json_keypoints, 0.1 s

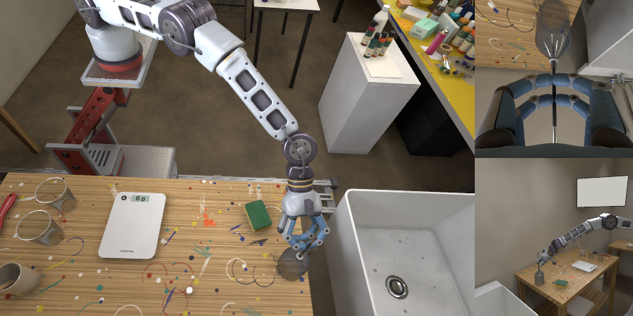R 766 -664 184, 14 -68 -72, 98 21 -1, 0, tips 18 -8 130, 18 5 130, -18 9 131, -18 -9 131. Camera 571 -865 832, 3 58 -82, 100 2 5
{"arm": {"points": [748.2, -582.7, 269.7, 755.8, -666.6, 183.7, 775.3, -662.3, 183.6], "thumb": [18.4, -7.8, 129.8], "index": [18.4, 5.2, 130.0], "middle": [-18.4, 8.9, 131.0], "ring": [-18.4, -8.6, 131.0]}}

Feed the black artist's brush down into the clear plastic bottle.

{"arm": {"points": [748.2, -582.7, 258.6, 755.7, -666.6, 172.5, 775.3, -662.4, 172.4], "thumb": [18.4, -6.6, 129.1], "index": [18.4, 2.4, 128.6], "middle": [-18.4, 4.2, 128.5], "ring": [-18.4, -4.1, 128.6]}}
